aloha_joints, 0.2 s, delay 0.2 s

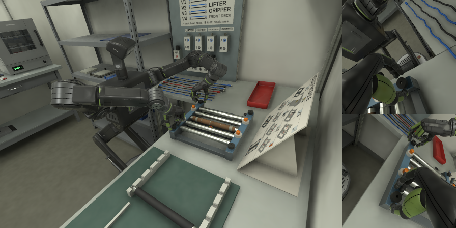R joints 137 35 -131 104 -25 48 127, 414 -80 73, -1 -1 -100, 3 100 -1, 33, tips 15 23 125, 24 71 125, 7 71 125, -10 40 66, -21 39 60. L joints 113 33 -105 80 139 -115 -125, 415 195 73, 0 0 -100, 100 6 0, 33, tips 15 -23 124, 24 -71 125, 6 -71 125, -10 -40 66, -22 -39 59. Torso joints 254. Base. Camera 834 -605 552, -54 66 -52, 81 57 -11
[1.970, 0.580, -1.836, 1.390, 2.419, -2.011, -2.184, 0.35, 0.015, -0.023, 0.124, 0.024, -0.071, 0.125, 0.006, -0.071, 0.125, -0.010, -0.040, 0.066, -0.022, -0.039, 0.059, 2.392, 0.618, -2.292, 1.823, -0.443, 0.839, 2.213, 0.35, 0.015, 0.023, 0.125, 0.024, 0.071, 0.125, 0.007, 0.071, 0.125, -0.010, 0.040, 0.066, -0.021, 0.039, 0.060, 0.254, 0.000, 0.000, 0.000]

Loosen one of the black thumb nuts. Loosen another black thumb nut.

[1.970, 0.577, -1.838, 1.389, 2.416, -2.011, -2.184, 0.35, 0.015, -0.022, 0.124, 0.024, -0.071, 0.125, 0.006, -0.071, 0.125, -0.010, -0.040, 0.066, -0.021, -0.039, 0.059, 2.397, 0.623, -2.295, 1.834, -0.450, 0.825, 2.220, 0.35, 0.015, 0.022, 0.125, 0.024, 0.071, 0.125, 0.007, 0.071, 0.125, -0.010, 0.040, 0.065, -0.021, 0.039, 0.060, 0.254, 0.000, 0.000, 0.000]
